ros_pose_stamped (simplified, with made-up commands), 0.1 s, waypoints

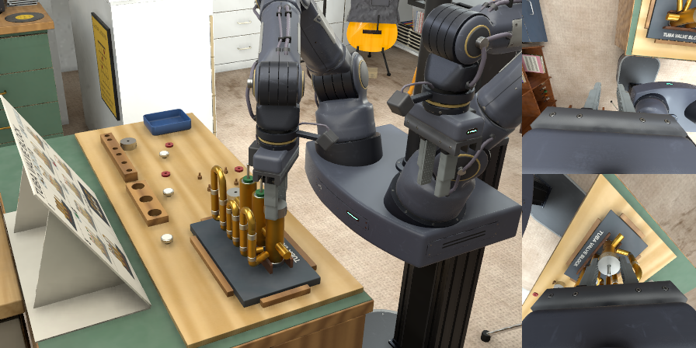R 422 172 1009, 0 0 -100, 71 71 0, 38. L 267 378 1124, -1 0 -100, 0 -100 0, 29. Base. Camera 856 995 1583, -39 -79 -48, -90 44 1
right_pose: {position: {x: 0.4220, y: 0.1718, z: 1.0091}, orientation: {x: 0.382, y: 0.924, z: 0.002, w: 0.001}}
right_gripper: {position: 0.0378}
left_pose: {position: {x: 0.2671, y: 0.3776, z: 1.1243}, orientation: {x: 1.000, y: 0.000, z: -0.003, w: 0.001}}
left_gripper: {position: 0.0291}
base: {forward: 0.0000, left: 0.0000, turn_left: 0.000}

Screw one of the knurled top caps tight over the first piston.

right_pose: {position: {x: 0.4218, y: 0.1713, z: 1.0089}, orientation: {x: 0.675, y: 0.738, z: 0.001, w: 0.002}}
right_gripper: {position: 0.0317}
left_pose: {position: {x: 0.2670, y: 0.3775, z: 1.1245}, orientation: {x: 1.000, y: 0.000, z: -0.001, w: 0.000}}
